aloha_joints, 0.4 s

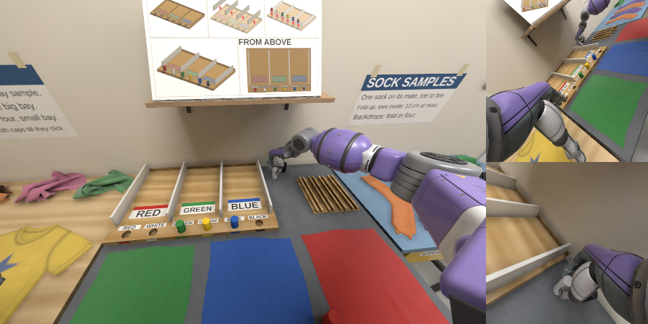R joints 86 65 -65 76 72 -45 10, 600 -426 43, 0 0 -100, 100 4 0, 17, tips 15 30 124, 24 61 126, 6 63 125, -10 40 59. L joints 56 99 -26 123 114 -53 -27, 400 300 202, 0 0 -100, -64 77 0, 96, tips 15 12 123, 21 -106 124, 4 -106 125, -13 -107 122. Torso joints 398. Base. Head -28 36. Camera 174 -41 494, 71 -38 -59, -47 -88 0
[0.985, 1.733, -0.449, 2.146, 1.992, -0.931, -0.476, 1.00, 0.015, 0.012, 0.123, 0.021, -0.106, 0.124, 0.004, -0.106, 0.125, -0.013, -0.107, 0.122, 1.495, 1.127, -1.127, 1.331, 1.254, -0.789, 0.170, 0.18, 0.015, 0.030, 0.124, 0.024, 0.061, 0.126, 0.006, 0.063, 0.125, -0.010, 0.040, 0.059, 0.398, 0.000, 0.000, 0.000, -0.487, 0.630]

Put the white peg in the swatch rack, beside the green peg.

[0.985, 1.734, -0.450, 2.146, 1.993, -0.930, -0.476, 1.00, 0.015, 0.012, 0.123, 0.021, -0.106, 0.124, 0.004, -0.106, 0.125, -0.013, -0.107, 0.122, 1.486, 1.251, -1.100, 1.521, 1.280, -0.838, 0.203, 0.03, 0.016, 0.041, 0.122, 0.023, 0.056, 0.124, 0.006, 0.059, 0.123, -0.010, 0.041, 0.057, 0.398, 0.000, 0.000, 0.000, -0.487, 0.629]
